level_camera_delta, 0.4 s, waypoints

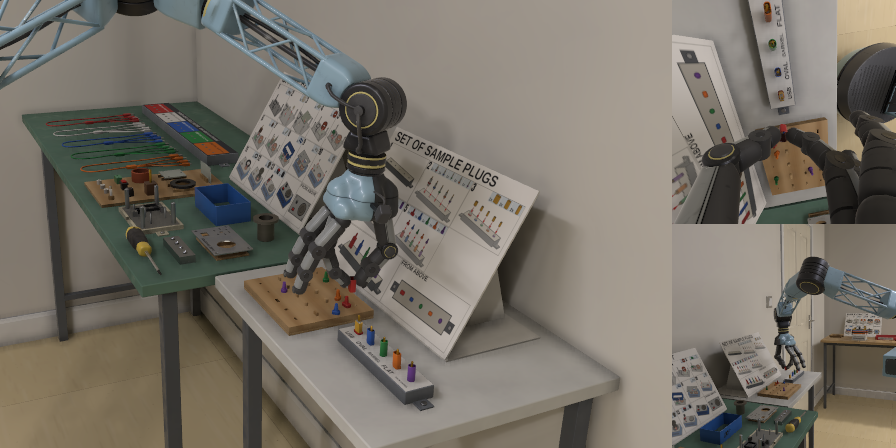R 46 569 1271, -7 100 -2, -96 -7 -26, 5, tips 0 -16 176, 30 94 176, 0 12 178, -30 95 176. Camera 676, 1 36 93, 100 -3 0

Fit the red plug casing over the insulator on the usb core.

R509508467499477499495t500508497m500487494r500500500
